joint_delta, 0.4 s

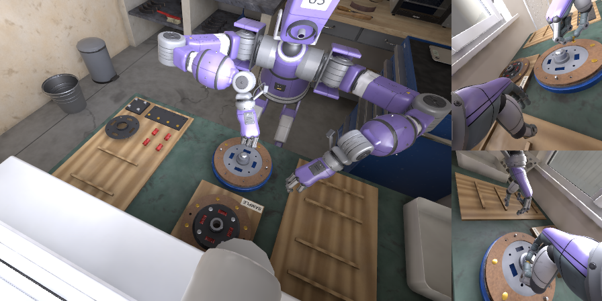R joints 137 43 -95 132 69 -67 59, 440 -25 93, -2 -2 -100, 81 59 -3, 0, tips 18 35 106, 19 56 108, 7 44 67, -10 41 59. L joints 142 65 -108 113 94 -48 1, 522 188 73, 0 0 -100, -69 72 0, 43, tips 14 -18 124, 23 -75 126, 6 -76 126, -10 -40 66. Torso joints 287. Base. Camera 960 51 730, -57 -17 -80, -39 92 7

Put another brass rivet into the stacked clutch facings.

R475339497407454488570500t500503499i500498499m500500500r500500500 L500500500500500500501501t500500500i500499500m500500500r500500500 B500500500
